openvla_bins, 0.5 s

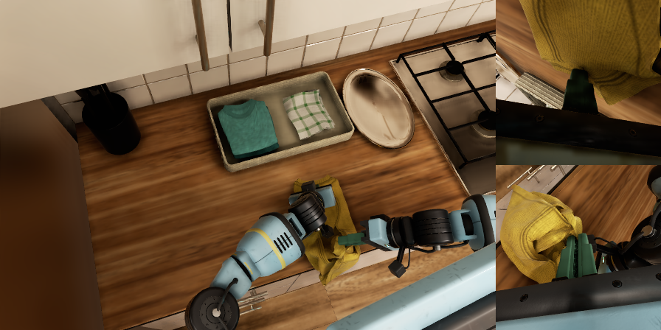R 235 185 934, -72 26 65, -69 -35 -63, 2. L 193 69 1086, 27 -21 94, -91 26 32, 0. Base. Camera 1944, 1 -42 -91

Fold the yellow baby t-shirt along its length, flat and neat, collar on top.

128 128 128 128 128 128 0 128 129 131 128 128 128 0 128 128 128
